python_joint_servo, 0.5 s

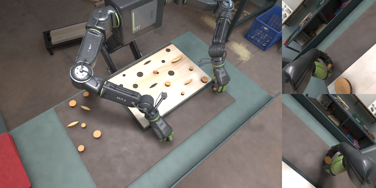R joints 84 49 -100 87 60 -44 44, 604 -249 32, 3 1 -100, 99 17 3, 27, tips 16 26 124, 23 69 125, 6 69 125, -10 40 66, -22 39 60. L joints 78 43 -92 98 47 -56 58, 568 158 32, 4 -1 -100, -98 17 -4, 14, tips 15 -33 124, 23 -63 125, 6 -62 125, -10 -40 66, -21 -39 59. Torso joints 385. Base. Camera 785 -522 937, -41 30 -86, 59 81 0
right.servo_j([1.474, 0.855, -1.742, 1.526, 1.053, -0.763, 0.760])
right.gripper.move(0.027)
right.move_thumb(0.016, 0.026, 0.124)
right.move_index(0.023, 0.069, 0.125)
right.move_middle(0.006, 0.069, 0.125)
right.move_ring(-0.010, 0.040, 0.066)
right.move_little(-0.022, 0.039, 0.060)
left.servo_j([1.366, 0.750, -1.606, 1.709, 0.823, -0.984, 1.017])
left.gripper.move(0.014)
left.move_thumb(0.015, -0.033, 0.124)
left.move_index(0.023, -0.063, 0.125)
left.move_middle(0.006, -0.062, 0.125)
left.move_ring(-0.010, -0.040, 0.066)
left.move_little(-0.021, -0.039, 0.059)
torso.move(0.385)
base.move(0.000, 0.000, 0.000)

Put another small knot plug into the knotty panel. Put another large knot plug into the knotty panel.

right.servo_j([1.506, 0.864, -1.732, 1.540, 1.094, -0.791, 0.726])
right.gripper.move(0.006)
right.move_thumb(0.019, 0.061, 0.109)
right.move_index(0.021, 0.050, 0.119)
right.move_middle(0.006, 0.051, 0.118)
right.move_ring(-0.010, 0.040, 0.061)
right.move_little(-0.020, 0.039, 0.055)
left.servo_j([1.416, 0.759, -1.621, 1.734, 0.860, -1.004, 1.019])
left.gripper.move(0.007)
left.move_thumb(0.016, -0.039, 0.122)
left.move_index(0.023, -0.061, 0.125)
left.move_middle(0.006, -0.058, 0.124)
left.move_ring(-0.010, -0.040, 0.065)
left.move_little(-0.020, -0.039, 0.060)
